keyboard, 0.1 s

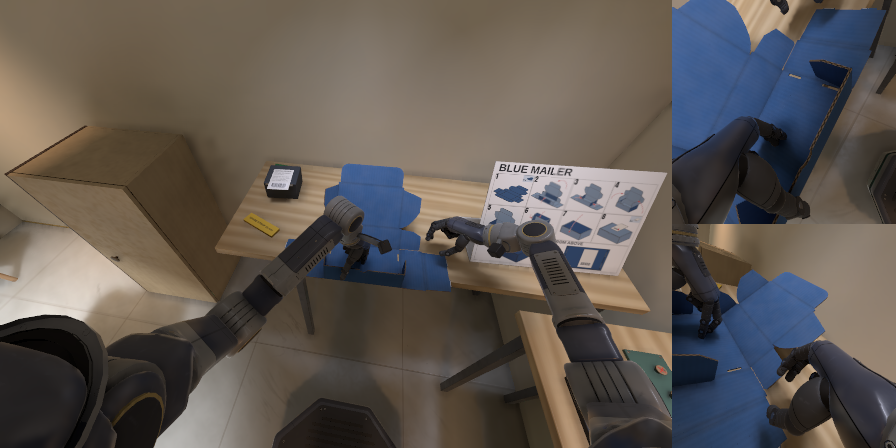R 298 602 448, -41 91 7, -51 -29 81, 41, tips 15 19 124, 24 75 126, 6 74 125, -10 40 67, -22 39 59. L 47 631 389, -21 93 -29, -56 -36 -75, 87, tips 16 4 125, 24 -98 127, 6 -97 125, -10 -42 59, -21 -41 53. Base. Camera 666, 0 75 66, 100 0 0

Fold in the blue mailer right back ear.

R> d2 f4 w9 k2 e2 l1 L> x1 little 0 1 1
